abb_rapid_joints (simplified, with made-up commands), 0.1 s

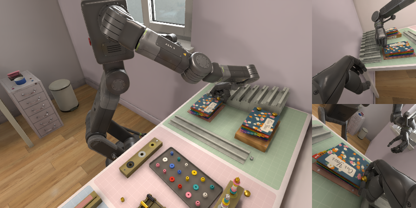R joints 55 23 -55 34 92 -92 -119, 486 -229 38, -3 5 -100, -50 86 6, 7, tips 18 31 106, 18 62 107, 7 43 71, -10 40 62, -21 39 57. L joints 32 39 -55 103 57 -41 15, 433 56 112, -6 -37 -93, -80 58 -18, 31, tips 15 -24 124, 21 -70 125, 4 -69 125, -12 -70 122, -28 -72 109. Torso joints 393. Base. Camera -50 -902 644, 20 77 -60, 95 -30 -7
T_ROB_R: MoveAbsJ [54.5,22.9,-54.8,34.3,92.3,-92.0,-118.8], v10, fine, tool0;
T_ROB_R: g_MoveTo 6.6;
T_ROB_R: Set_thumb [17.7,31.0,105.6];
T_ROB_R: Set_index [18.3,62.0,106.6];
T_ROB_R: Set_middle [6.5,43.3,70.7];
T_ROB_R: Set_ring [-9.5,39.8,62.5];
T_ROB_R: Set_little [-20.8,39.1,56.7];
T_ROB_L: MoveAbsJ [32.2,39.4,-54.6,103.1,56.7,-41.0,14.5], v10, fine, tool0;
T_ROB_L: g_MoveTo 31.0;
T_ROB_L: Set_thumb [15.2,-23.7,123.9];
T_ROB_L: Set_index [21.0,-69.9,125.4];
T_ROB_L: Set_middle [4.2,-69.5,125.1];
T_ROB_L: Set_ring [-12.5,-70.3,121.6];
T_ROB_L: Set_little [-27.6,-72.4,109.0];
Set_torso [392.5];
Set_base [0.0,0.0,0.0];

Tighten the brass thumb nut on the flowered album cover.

T_ROB_R: MoveAbsJ [49.6,28.0,-51.0,44.5,93.7,-85.1,-105.8], v500, fine, tool0;
T_ROB_R: g_MoveTo 0.0;
T_ROB_R: Set_thumb [18.6,36.4,103.9];
T_ROB_R: Set_index [19.1,56.2,105.0];
T_ROB_R: Set_middle [6.5,43.2,68.5];
T_ROB_R: Set_ring [-9.5,39.8,59.5];
T_ROB_R: Set_little [-20.3,40.1,54.5];
T_ROB_L: MoveAbsJ [32.2,39.4,-54.6,103.1,56.6,-41.1,14.6], v10, fine, tool0;
T_ROB_L: Set_index [20.9,-70.3,125.1];
T_ROB_L: Set_middle [4.2,-69.9,125.4];
T_ROB_L: Set_little [-27.5,-72.3,109.0];
Set_base [0.1,-0.1,0.0];
